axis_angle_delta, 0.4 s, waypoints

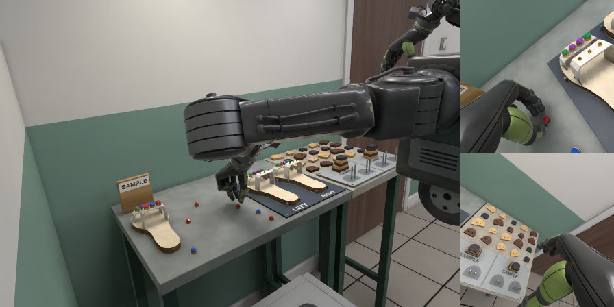R 394 -271 350, 0 0 -100, 100 0 0, 96, tips 15 -12 123, 21 106 124, 4 106 125, -13 107 122, -28 104 102. L 444 344 32, -1 -3 -100, -99 -14 1, 16, tips 15 -31 124, 24 -63 126, 7 -63 125, -10 -40 66, -21 -39 59. Camera -267 688 424, 86 -40 -30, -44 -90 -7

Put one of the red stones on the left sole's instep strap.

right position: 0.0 0.0 0.0
left position: 0.1 -0.2 0.0; gripper: 1.6; thumb: 0.0 0.0 0.0; middle: 0.0 -0.1 0.0; little: 0.0 0.0 0.0
